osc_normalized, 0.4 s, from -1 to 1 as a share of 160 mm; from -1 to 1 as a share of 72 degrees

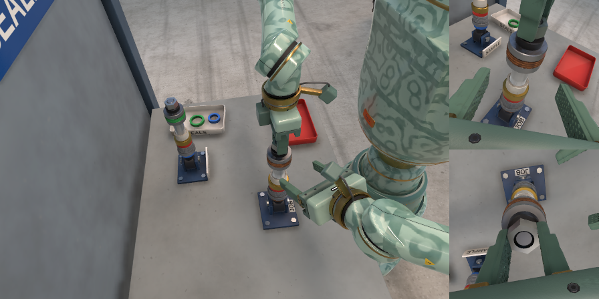R 438 123 1060, 0 0 -100, 0 100 0, 29. L 411 198 1030, 30 -86 -42, -95 -33 0, 74. Base. Camera 564 537 1562, -1 -65 -76, -98 15 -12

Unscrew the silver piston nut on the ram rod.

[-0.001, 0.000, 0.000, -0.002, -0.007, 0.098, 0.99, 0.000, 0.000, 0.000, 0.000, 0.000, 0.000, -0.35, 0.000, 0.000, 0.000]
